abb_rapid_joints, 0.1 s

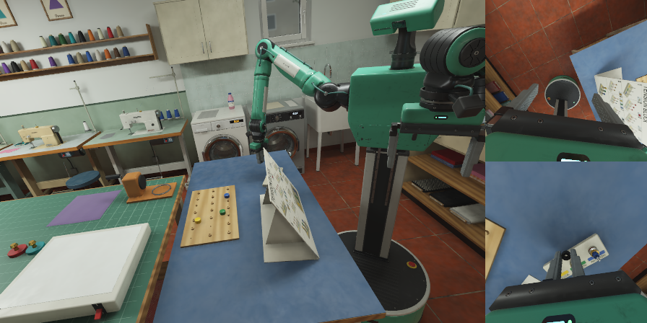R joints 26 129 -97 127 -92 20 -80, 98 -607 924, 1 -1 -100, -98 22 -1, 18. L joints 112 20 -93 83 -70 97 -117, 609 51 1254, 0 0 -100, 0 -100 0, 110. Torso joints 710. Base. Camera 1142 -34 1511, -75 -50 -44, -50 86 -12
T_ROB_R: MoveAbsJ [25.9,128.6,-96.7,127.0,-92.0,20.1,-80.1], vmax, fine, tool0;
T_ROB_R: g_MoveTo 17.7;
T_ROB_L: MoveAbsJ [112.0,20.5,-93.3,83.0,-70.0,96.8,-116.8], vmax, fine, tool0;
T_ROB_L: g_MoveTo 110.0;
Set_torso [710.3];
Set_base [0.0,0.0,0.0];

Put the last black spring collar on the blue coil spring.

T_ROB_R: MoveAbsJ [27.7,131.7,-105.1,132.5,-105.7,16.9,-73.1], vmax, fine, tool0;
T_ROB_R: g_MoveTo 0.0;
T_ROB_L: MoveAbsJ [112.1,20.3,-93.3,82.9,-70.0,97.0,-116.8], vmax, fine, tool0;
Set_torso [708.4];
